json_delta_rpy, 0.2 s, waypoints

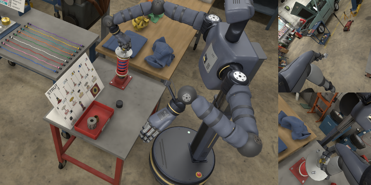R 539 -353 321, 0 0 -100, -97 26 0, 13, tips 15 33 123, 24 61 125, 6 61 125, -10 43 56, -22 42 51. L 469 430 551, 0 0 -100, -91 -42 0, 96, tips 15 12 123, 21 -106 124, 4 -106 125, -13 -107 122, -28 -104 102. Base. Camera 694 1038 1512, -14 -64 -76, -99 8 11

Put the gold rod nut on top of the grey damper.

{"right": {"position": {"x": -0.4, "y": -0.6, "z": -0.8}, "rotation": {"roll": -0.2, "pitch": 0.0, "yaw": -43.4}, "grip": 0.00, "thumb": {"thumb_x": 1.8, "thumb_y": 14.9, "thumb_z": -5.0}, "index": {"index_x": -2.0, "index_y": -6.2, "index_z": -2.1}, "middle": {"middle_x": 0.0, "middle_y": -8.1, "middle_z": -3.1}, "ring": {"ring_x": -0.1, "ring_y": 0.2, "ring_z": -0.3}, "little": {"little_x": 1.1, "little_y": -1.7, "little_z": 0.9}}, "left": {"position": {"x": 0.5, "y": -0.1, "z": 0.5}}, "base": {"forward": 0.2, "left": 0.0, "turn_left": 0.0}}
